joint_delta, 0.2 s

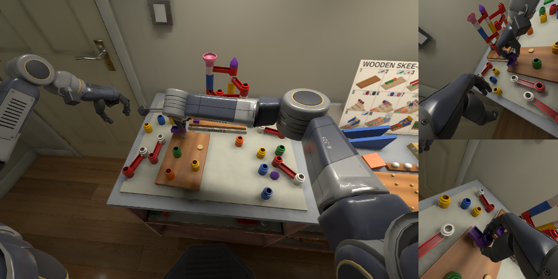R joints -1 84 -93 69 49 -74 77, 576 83 909, 0 0 -100, 100 2 0, 23, tips 15 28 124, 23 67 126, 6 65 125, -10 44 56, -22 42 50. L joints 57 75 -64 77 88 -79 -31, 561 296 992, 0 0 -100, -70 71 0, 42, tips 15 -18 125, 24 -75 125, 6 -76 125, -10 -40 66, -21 -39 59. Torso joints 553. Base. Camera 110 -2 1408, 62 -3 -78, -5 -100 0

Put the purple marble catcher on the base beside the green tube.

R507490497506490514502485t501521494i498488497m500491497r500500500l500500500 L500500500500500500500501t500500500i500500500m500500500r500500500l500500500
